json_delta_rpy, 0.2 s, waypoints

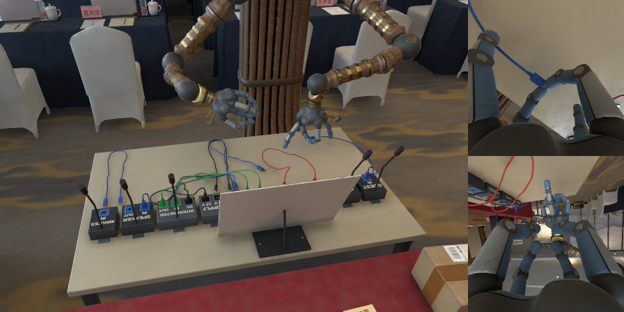R 529 -267 224, 10 90 -42, -59 39 70, 38, tips 0 -29 179, 29 0 179, 0 28 179, -29 0 179. L 513 4 48, 0 0 -100, 99 16 0, 5, tips 0 12 161, 117 0 177, -1 -13 160, -117 0 176. Base. Camera 1772 -589 965, -79 15 -60, 19 98 0

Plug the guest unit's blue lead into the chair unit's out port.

{"right": {"position": {"x": 0.0, "y": -0.1, "z": -0.1}, "thumb": {"thumb_x": 0.0, "thumb_y": -0.5, "thumb_z": -0.1}, "index": {"index_x": -0.3, "index_y": 0.0, "index_z": 0.1}, "middle": {"middle_x": 0.0, "middle_y": 0.7, "middle_z": -0.1}, "ring": {"ring_x": -0.6, "ring_y": 0.0, "ring_z": -0.2}}, "left": {"position": {"x": 0.3, "y": -2.3, "z": 6.2}, "rotation": {"roll": 0.2, "pitch": -0.2, "yaw": 9.0}, "grip": 0.00, "thumb": {"thumb_x": 0.0, "thumb_y": -14.3, "thumb_z": -11.9}, "index": {"index_x": -0.4, "index_y": -0.1, "index_z": 0.2}, "middle": {"middle_x": 0.4, "middle_y": 21.5, "middle_z": -18.6}, "ring": {"ring_x": 2.4, "ring_y": 0.0, "ring_z": 0.9}}}
